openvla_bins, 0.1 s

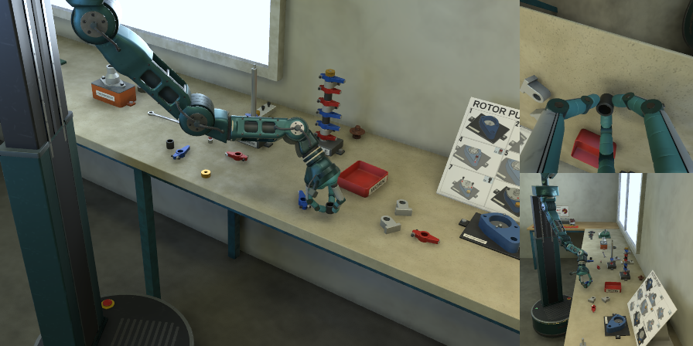R 195 92 1739, 25 79 56, -63 -30 71, 21, tips 0 -20 151, 16 9 151, -15 9 151. Base. Camera 1037, 2 -85 -53

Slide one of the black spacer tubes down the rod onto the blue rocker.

127 114 123 128 129 124 11 128 128 128 128 128 128 128 128 128 128 128 128
